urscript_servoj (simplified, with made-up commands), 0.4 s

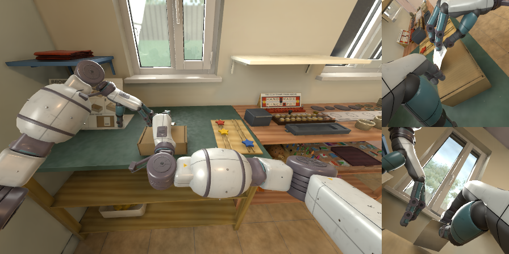R joints 101 24 -84 119 -35 -92 82, 775 81 144, 91 -2 -42, 42 0 91, 0, tips 21 48 153, 30 63 155, 6 67 154. L joints 96 37 -30 89 83 -97 -50, 819 230 121, 15 5 -99, -10 99 3, 116, tips 22 10 153, 30 -126 154, 6 -126 154. Torso joints 274. Base. Head -3 33. Camera 269 -5 443, 84 -5 -54, -5 -100 0
right: servoj([1.7629, 0.4253, -1.4607, 2.0827, -0.6124, -1.5980, 1.4260])
right: rq_move(255)
right: set_thumb([0.021, 0.048, 0.153])
right: set_index([0.030, 0.063, 0.155])
right: set_middle([0.006, 0.067, 0.154])
left: servoj([1.6728, 0.6481, -0.5309, 1.5462, 1.4542, -1.6886, -0.8740])
left: rq_move(7)
left: set_thumb([0.022, 0.010, 0.153])
left: set_index([0.030, -0.126, 0.154])
left: set_middle([0.006, -0.126, 0.154])
set_torso([0.274])
set_base([0.000, 0.000, 0.0000])
set_head([-0.0534, 0.5675])

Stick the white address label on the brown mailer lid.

right: servoj([1.7326, 0.4350, -1.4947, 2.0912, -0.6571, -1.6115, 1.4502])
right: rq_move(254)
right: set_thumb([0.023, 0.059, 0.149])
right: set_index([0.030, 0.056, 0.152])
right: set_middle([0.006, 0.063, 0.152])
left: servoj([1.6709, 0.6483, -0.5310, 1.5460, 1.4539, -1.6875, -0.8749])
left: set_thumb([0.021, 0.010, 0.152])
left: set_middle([0.006, -0.127, 0.154])
set_torso([0.275])
set_head([-0.0519, 0.5703])
